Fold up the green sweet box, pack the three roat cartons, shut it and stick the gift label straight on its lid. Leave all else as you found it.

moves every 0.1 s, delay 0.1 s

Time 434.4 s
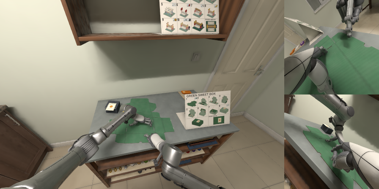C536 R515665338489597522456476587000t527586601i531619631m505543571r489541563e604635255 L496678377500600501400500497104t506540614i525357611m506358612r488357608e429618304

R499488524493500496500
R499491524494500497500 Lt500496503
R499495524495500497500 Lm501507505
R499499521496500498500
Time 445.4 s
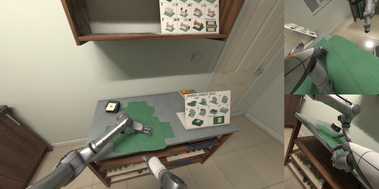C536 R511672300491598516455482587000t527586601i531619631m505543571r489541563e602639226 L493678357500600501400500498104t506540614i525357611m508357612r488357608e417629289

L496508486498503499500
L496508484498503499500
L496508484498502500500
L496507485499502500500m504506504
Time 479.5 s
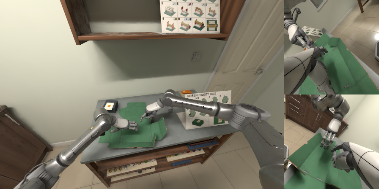C537 R515638365499600500400499504000t527584602i531619631m506543570r489541563e610576314 L463650344495598519402499482104t506539615i525358612m506357612r489357608e390627268

L461506463516496494500
R500500499 L464513461517497492500
L466514460517498492500
L466515461517498491500e486490411
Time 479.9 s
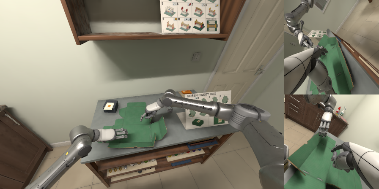C536 R515638365499600500400499504000t527584602i531618631m506543570r489541563e610576315 L448653331504591541403514479104t506539615i525358612m506357612r489356608e379628234

L467515461517498491500e488482415
L467516461517498491500e485471424
L468515462517498492500e477458439
L472513468515498493500e471451461
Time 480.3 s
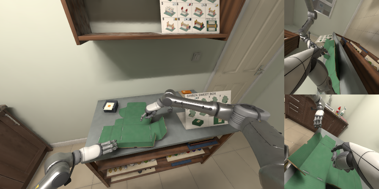C536 R515637365499600500400499504000t527584602i531618631m506543570r489541563e610576315 L436658316514578561407531482104t506539615i525358612m506357612r489356608e372616203

L477510475512498494500e467450485
L486507486506498497500e477468498
L494503495
hold
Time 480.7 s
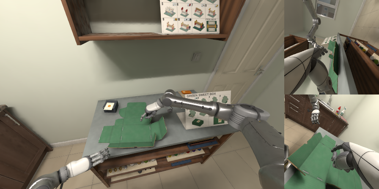C536 R515638365500600500400500504000t527584602i531618631m506543570r489541563e610576315 L429661310517570570409538483104t506539615i525358612m506357612r489356608e363603199

hold
hold
hold
L501500499
hold
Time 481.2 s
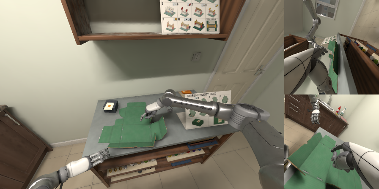C536 R515638365500600500400500504000t527584602i531618631m506543570r489541563e610576315 L429661310517570569409538484104t506539615i525358612m506357612r489356608e363603199

L501500500
hold
L501500499
hold
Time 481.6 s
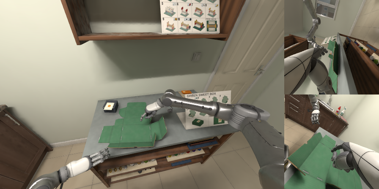C536 R515638365500600500400500504000t527584603i531618631m506543570r489541563e610576315 L430661310517570569409538484104t506539615i525358612m506357612r489356608e363603199

Rt500499503i500502499
Rt495482520i499508496m500502513r500499507
Rt486434535i497516489m500521540r499508534
Rt481395517i495520484m500560550r498543556
Rt485404494i495516486m501588530r499593539
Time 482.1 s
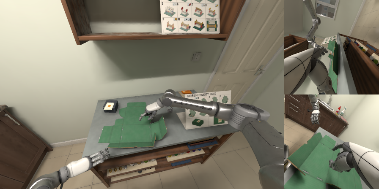C536 R515638365500600500400500504091t511502636i527637617m506582620r487564614e610576315 L430661310517570569409538484104t506539615i525358612m506357612r489356608e363603199

Rt492438478m501572504r499591510
Rt497474484r502556488
Rm500516492r501518491
Rt499489490r501507495
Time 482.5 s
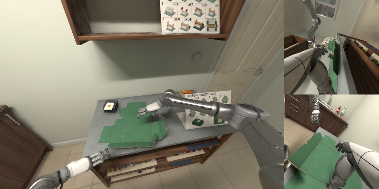C536 R515638365499600500400500504104t506463619i524643612m506638615r488640611e610576315 L430661310517570569409538484104t506539615i525358612m506357612r489356608e363603199

hold
Lt501491506i500498500m500499501
Lt505460520i501497499m500498503r499498500
Lt512416520i502492496m499483499r496494500
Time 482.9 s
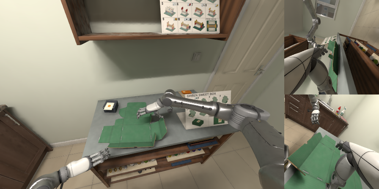C536 R515638365500600500400500504104t506461615i524643612m506642612r488644608e610576315 L430661310517570569409538484104t508515629i526355611m506354614r488355608e363603199

Lt519386494i503492496m498477494r494492499
Lt520399468m498484496r494491498
Li501497498r496494498
Lt505480485i501498497m500503505r498501502
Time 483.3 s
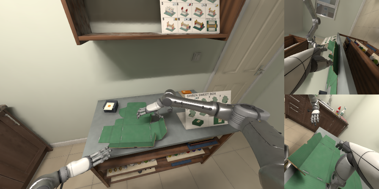C536 R515638365500600500400500504104t506461615i524643612m506642612r488644608e610576315 L430661310517570569409538484048t528404610i528347607m504334609r482344605e363603199

Lt501497497i501501501m500509509
Lt500502500i502508508m500546526r500518513
Lt499506498i502522519m501601508r504574519
Lt498512497i502527520m501608457r508608482
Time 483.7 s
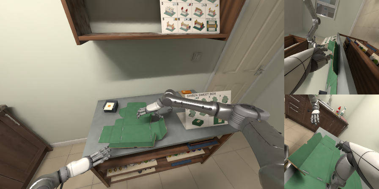C536 R515638365500600500400500504104t506461615i524643612m506642612r488644608e610576315 L430661310517570569409538484013t529402606i531356615m505390636r482375625e363603199

Lt498512497m501568437r507586445
Lt500505495r504536443
Lt499504500i500508504
Lt500503500
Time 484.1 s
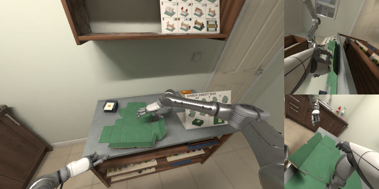C536 R515638365500600500400500504104t506461615i524643612m506642612r488644608e610576315 L430661310517570569409538484000t528413601i532379630m506458576r489461568e363603199

R500500499 Lr500499495
R494506497500499500500 L501502501500496501500t500501501
R485514495 L502506504500492503500t500501501r500499497
R475522492500498500500 L503508505500489504500m500500497
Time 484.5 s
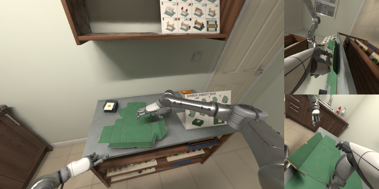C536 R512641365500600500400500503104t506461615i524643612m506643612r488644608e608578316 L430662311512570570409537479000t527414602i532381631m506458575r489460564e369609195

R469528490500498500500 L502508505499487504500
R466532489501497500500 L501506503499490502500
R465533489501497500500
R466534490 Lm501500497
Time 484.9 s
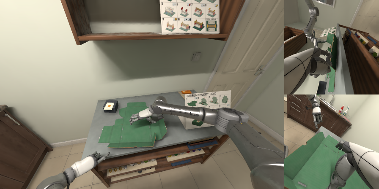C536 R498653361500600500400500499104t506461615i524643612m506643612r488644608e596587319 L429665313501571570411533468000t527415602i532381631m505458574r489459564e386622188

R469536490500498500500
R477540493
R486543496501499501500e478522496
R495539498
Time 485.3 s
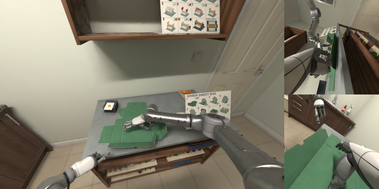C536 R488672358500600499400500497104t506461615i524643612m506643612r488644608e585597318 L430665313501571570412533467000t527415602i532381631m506457574r489459564e387622187

R500529499 L501499499500500501500
R501518499 L501501502500498503500
R501512499 L502504505500496506500
R502513498 L503505508500494508500
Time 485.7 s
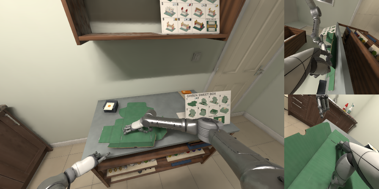C536 R488678360501600501400501497104t506460614i524643612m506643611r488644608e582601318 L429666315495571570411529464000t527415602i532381631m506457574r489459564e392625188

R502514498 L503506510500494509500
R502515498 L501510515500496506500
Ri501499500 L499513522500498503500
Rm500498503 L496505523
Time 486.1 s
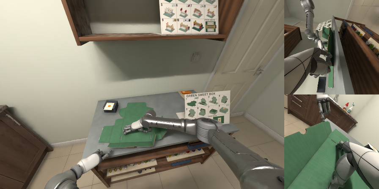C536 R487678360501600502400501497104t506460614i525643611m507644610r488644608e581601318 L429670321486570570411522460000t527415602i532381631m506457574r489459564e402634193

Rt500501501m500498504 L496491521
R502514498i500498501 L500481519
L505478520e506510520
Rm499497504 L511479519i499500500
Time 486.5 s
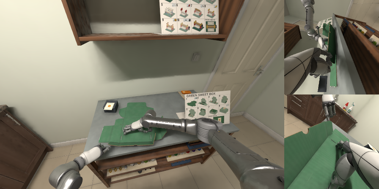C536 R487678360501600502400501498104t506460614i525642611m507644610r488644608e582601318 L429664330486570570411522460000t527415602i532383632m506457574r489459564e402637201

Rm498497505 L517481518i499499499
Ri499499501 L522485515i499497499
L526489512i499496498
L528493507i499495498
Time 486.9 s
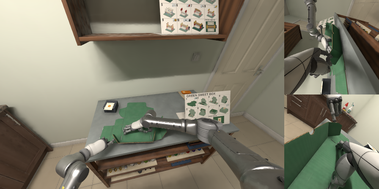C536 R487678360500600502400500498104t506460614i525642612m507644611r488644608e582601318 L437658335486570570411522460000t527415602i531384632m506457574r489459564e410642208

Rt500502502m498496505 L529497503e529510505
L528502498e529507499
L526506496i501496498e526505495
Rm497496505 L520509493i501497499e514501492
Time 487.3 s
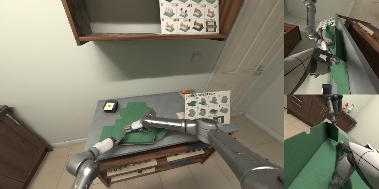C536 R487678360500600502400500498104t506460614i525642612m507644612r488644608e582601318 L448659335486570570411522460000t527415602i530381630m506457574r489459564e421645208

L516511492i502498499e503498491
Rm497495505 L512512491e500497490
L509511491i502500500
Ri500501500 L499493489
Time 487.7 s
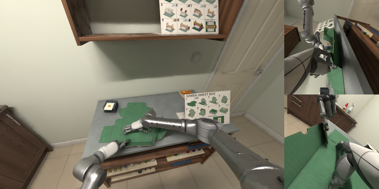C536 R487678360500600502400500497104t506460614i524642612m507644612r488644608e582601318 L454663331486570570411522460000t527415602i531379630m506457574r489459564e423644204

L486471488499501500500
L469464491494504499500i500501501
Rt500503502 L457472496489507499500e429483521
Rm498494505 L454483509486509499500i499502501e420477538
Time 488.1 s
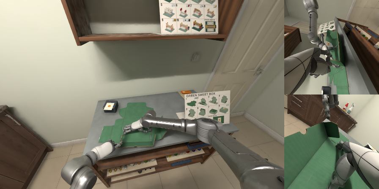C536 R487678360500600502400500497104t506460614i524643612m506644612r488644608e581601318 L444652326490575565409520463000t527415602i532380631m506457574r489459564e405640206

L458490522484510499500e423471551
L464495536483511499500e433469564
Rt500503503 L470497544484511498500
L474499549484510498500
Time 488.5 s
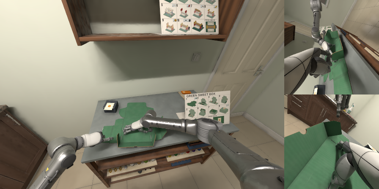C536 R487678360500600502400500497104t506460614i524643612m507643612r488644608e582601318 L430650338500588548405514473000t527415602i531381631m506457574r489459564e379628230

Rm497494505 L476500550484510499500
L481504551484510499500e489474575
L486507552484510498500e503479575
Rm497493506 L490510553484510498500
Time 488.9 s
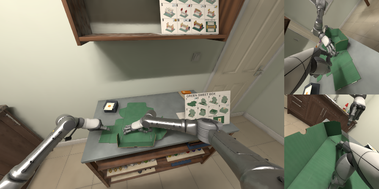C536 R487678360500600502400500497104t506460614i524643612m507643612r488644608e582601318 L421652360508597523402511486000t527415602i531381631m506457574r489459564e373617261

L491511553484510499500
Rt500504503 L492515552486509500500
L494520551489507500500
L497523543493504500500
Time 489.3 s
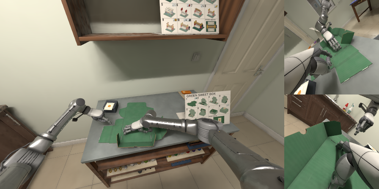C536 R487678360500600502400500497104t506460614i524643612m507643612r488644608e582601317 L418659380512599504401512496000t527415602i531381631m506457574r489459564e385607292

L499523534496502501500
Rt500504504 L499523529498501501500
L499523520499501501500
L500524510
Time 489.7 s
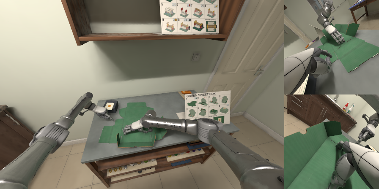C536 R487678359500600502400500497104t506460614i524643612m507643612r488644608e582601317 L418667390513599500401513498000t527415602i531381631m506457574r489459564e402596312

Rm497492506 L500524501e536478528
L500515499e527481520
L500506499e513489510
Rt500505504
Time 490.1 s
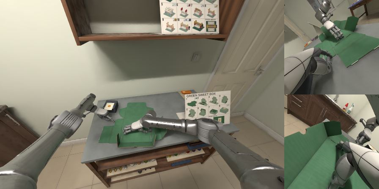C536 R487678359500600502400500497104t506460614i524643612m507643612r488644608e582601317 L418673390511599501401511498000t527415602i531381631m506457574r489459564e412589320

hold
hold
L498502501503499501500e475523479
L499500498506498500500
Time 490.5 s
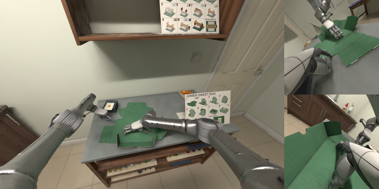C536 R487678359500600502400500497104t506460614i524643612m507643612r488644608e582601317 L418673391511599502401511498000t527415602i531381631m506457574r489459564e409592317

L498500492508498500500
Rm496491506 L500498492510498499500
Rt500505505 L501500493513497499500
L500500493516496499500
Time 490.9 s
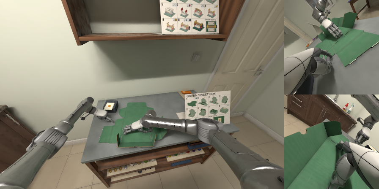C536 R487678359500600502400500497104t506460614i524643612m506643612r488644608e582601317 L418673389510598516401511496000t527415602i531381631m506457574r489459564e393605300

L499500491517496499500
Rt500506505 L499500491517496499500
Rm497491507 L500505494512498499500
L501509498505499499500
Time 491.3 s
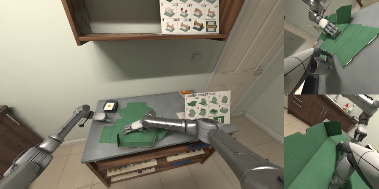C536 R487678360500600502400500497104t506460614i524643612m506643612r488644608e582601318 L418673386510592538401513494000t527415602i531381631m506457574r489459564e385614285

L503508501
L505505502
L506502501
L506501500
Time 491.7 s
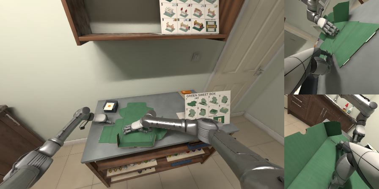C536 R487678360500600502400500497104t506460614i524643612m506643612r488644608e582601318 L419675386510592538401513494000t527415602i531383632m506457574r489459564e386615284

L505501500
L505502501
L504502501i501496498
Rt501507506m497490507 Li501495498
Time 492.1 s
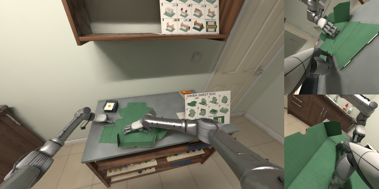C536 R487678360500600502400500497104t506460614i524643612m506643612r488644608e582601318 L421674386511592538401514494000t527415602i530386632m506457574r489459564e387616285

Li502493498
Rm497490506
Li502492497
Rm498490506 L503501501500500500500
L503500501500500499500
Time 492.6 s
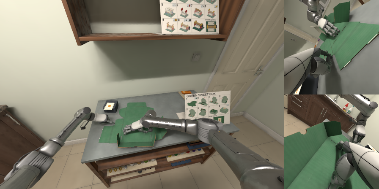C536 R487678360500600502400500497104t506460614i524643612m506643612r488644608e582601318 L421674386511592538401514494000t527415602i531386633m506457574r489459564e387616284

L503498501500500497500i502490496
L503495501500500494500i502489496
Rm497490507 L504491501500500494500i502488495
L506488500500500495500i501487495
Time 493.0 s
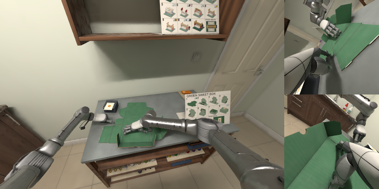C536 R487678360500600502400500497104t506460614i525643612m507643612r488644608e582601317 L421672386517591538402521494000t527415602i531387633m506457574r489459564e387616284

L509485500500500497500i501486494
L512484501i501484494
Rt501508507 L515484501500500500500
L518484501500500502500i502484493
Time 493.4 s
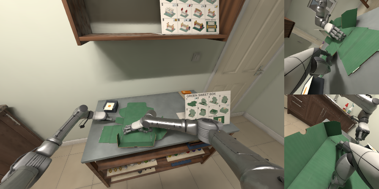C536 R488678360500600502400500497104t506460614i524643612m506643612r488644608e583601318 L425664387520590539403524494000t527415602i530381631m506457574r489459564e385615284

L520487501500500504500i503486494
L519490502499500505500
L505488501499500507500
L489487500499500508500i504499499
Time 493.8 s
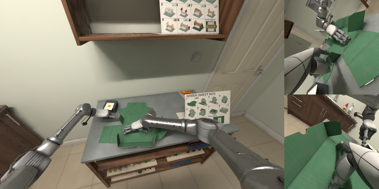C536 R487678359500600502400500497104t506460614i525643612m507643612r488644608e582601317 L428658387513592538402517494000t527415602i533369626m506457574r489459564e384614284

L476501500500500506500i501504502
Rm497489508 L472521499i499509504
L478533500i498511505
L490533500i498508503
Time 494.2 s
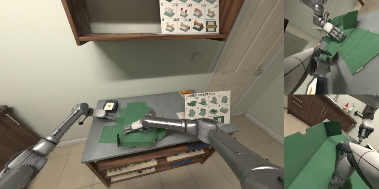C536 R487678360500600502400500497104t506460614i524643612m506643612r488644608e582601318 L419665386510592538401514494000t527415602i532378629m506457574r489459564e383613284

Rt501509507 L501525501
L508515501
L512503501
L514495501
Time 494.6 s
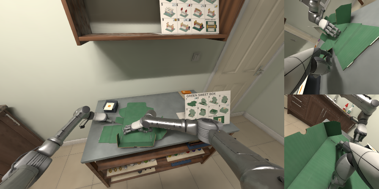C536 R487678360500600502400500497104t506460614i524643612m506643612r488644608e582601317 L422671386510592538401513494000t527415602i531381631m506457574r489459564e386615284

L516490501
L517488501
Rm498489507 L518488501
Rt501509508 L520488502499500500500i500500501
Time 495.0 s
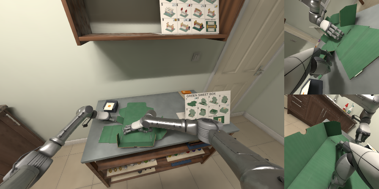C536 R487678360500600502400500497104t506460614i524643612m506643612r488644608e582601317 L429666387510592538401513494000t527415602i531382631m506457574r489459564e386615284

L525490503497500499500
L529492504496500499500
L530498504496500500500i500499499
Rt501510508 L530502504496501500500i500498499
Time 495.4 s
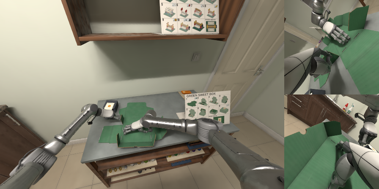C536 R487678360500600502400500497104t506460614i524643612m507643612r488644608e582601317 L440664388510594533401513494000t527415602i531383632m506457574r489459564e390615288

Rm497488506 L529506504496501499500i500498499
L525509504496500500500i500497499
L521511503496500500500
L517513503497501500500i500497499
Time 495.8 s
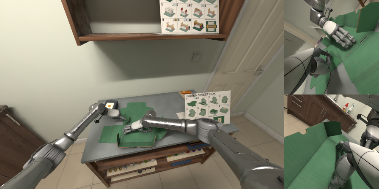C536 R487678360500600502400500497104t506460614i524643612m507643611r488644608e582601317 L450668389511596527401513494000t527415602i531381631m506457574r489459564e397616293

Rm497488507 L512514502i500498499
L506511501499500500500
Ri500499500 L495490500
L485464500
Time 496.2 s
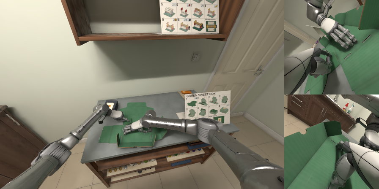C536 R487678359500600502400500497104t506460614i524643612m507643611r488644608e582601317 L451667389511596526401513494000t527415602i531380630m506457574r489459564e399616294

Rm497488508 L474450500i500501500
L467453498
L459467490497501500500
Rt501511509 L453482481494501500500i500501501
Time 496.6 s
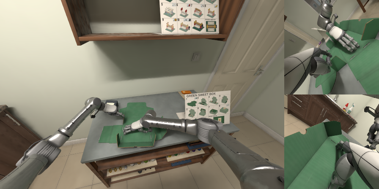C536 R487678360500600502400500497104t506460614i524642612m506643612r488644608e582601317 L439651387511596526401513494000t527415602i531381630m506457574r489459564e388609292

L450494475492502500500
L449501473491502500500
L449508472490502501500
L449513473490502501500
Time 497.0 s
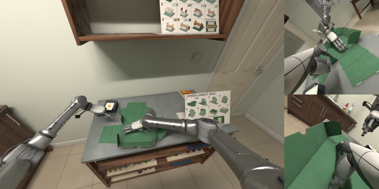C536 R487678360500600502400500497104t506460614i524642612m506643612r488644608e582601318 L419650376511598515401512495000t527415602i531382631m506457574r489459564e377605285

Rm497487508 L450517475490503501500
L452522477490503501500
L462534483492502501500
L474545489495501501500
